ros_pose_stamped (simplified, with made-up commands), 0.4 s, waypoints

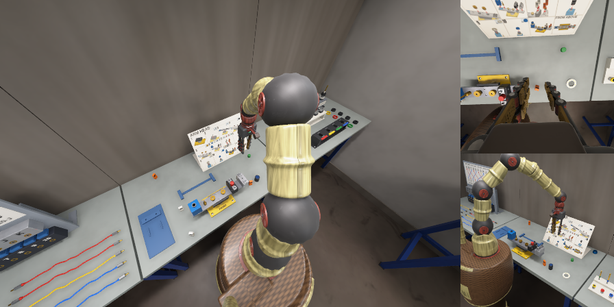R 493 -257 1125, -1 1 -100, 0 -100 -1, 37. Base. Camera 41 147 1823, 52 -34 -78, -55 -84 0
pose: {position: {x: 0.4934, y: -0.2565, z: 1.1248}, orientation: {x: -1.000, y: 0.001, z: 0.005, w: 0.007}}
gripper: {position: 0.0366}
base: {forward: 0.0000, left: 0.0000, turn_left: 0.000}

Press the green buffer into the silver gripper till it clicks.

pose: {position: {x: 0.5586, y: -0.3596, z: 1.1014}, orientation: {x: -1.000, y: 0.001, z: 0.002, w: 0.001}}
base: {forward: -0.0001, left: 0.0000, turn_left: 0.000}
